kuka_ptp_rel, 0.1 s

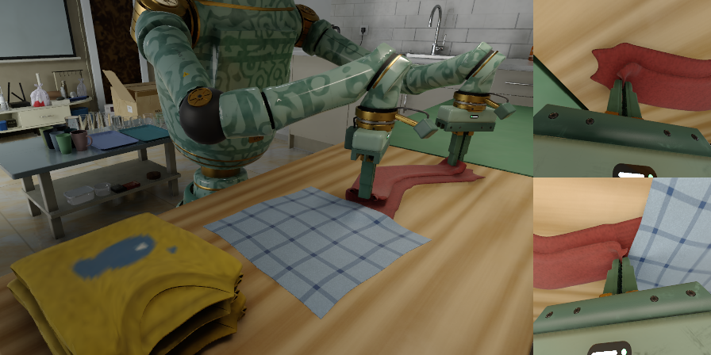R joints 72 21 -56 86 110 -137 87, 562 -129 812, -1 0 -100, 29 -96 0, 4. L joints 75 16 -46 65 100 -135 42, 629 172 812, -2 0 -100, -66 -75 2, 4. Torso joints 217. Base. Camera 829 -694 1083, -62 68 -38, 74 68 1

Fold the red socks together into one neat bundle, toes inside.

R: PTP_REL {A1 -0.54, A2 -0.85, A3 1.36, A4 -1.54, A5 -1.40, A6 -0.07, A7 -1.56}
R: GRIP(35.6)
L: PTP_REL {A1 0.55, A2 -0.99, A3 0.16, A4 -2.43, A5 -1.60, A6 1.34, A7 -1.97}
L: GRIP(35.7)
